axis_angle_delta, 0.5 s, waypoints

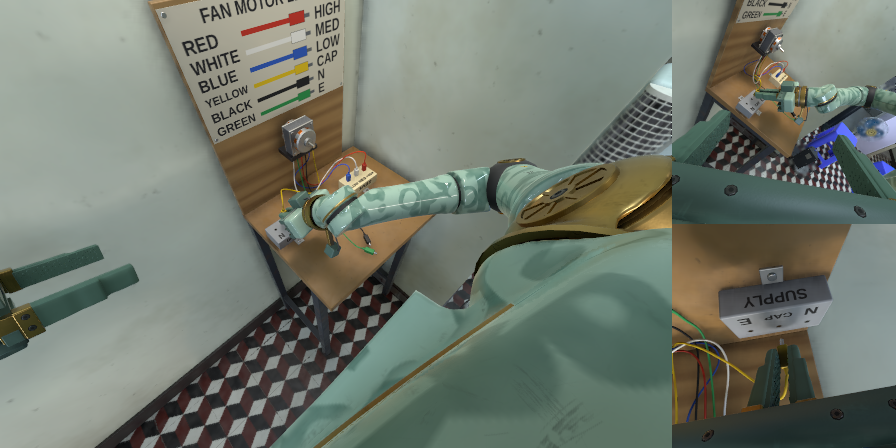R 519 -240 72, 77 11 -63, -14 99 0, 10. L 446 42 285, 13 -91 -38, -88 -28 38, 110. Base. Camera 156 -51 556, 43 -42 -80, -69 -72 0

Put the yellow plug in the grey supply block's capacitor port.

right position: 0.0 0.0 -1.7; rotation: -0.78 -0.60 -0.15 0.2; gripper: 0.0
left position: 0.0 0.0 0.0
base: 0.0 0.0 0.0
